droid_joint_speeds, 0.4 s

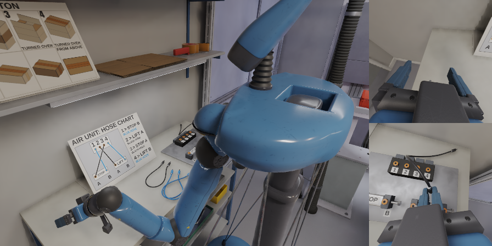R joints 33 8 136 26 -108 -42, 480 -369 115, 66 6 -75, 34 -92 22, 11. L joints 56 14 131 29 -98 -40, 434 554 160, 75 26 -62, 12 -96 -26, 94. Torso joints 587. Base. Camera -212 749 810, 54 -71 -45, -79 -61 0

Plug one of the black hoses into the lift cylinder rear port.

[0.32, -0.55, 0.19, 0.61, 0.31, 0.12, 1.00, -0.01, 0.00, 0.00, -0.01, 0.00, 0.00, 0.00, 0.000, 0.000, 0.000, 0.000]
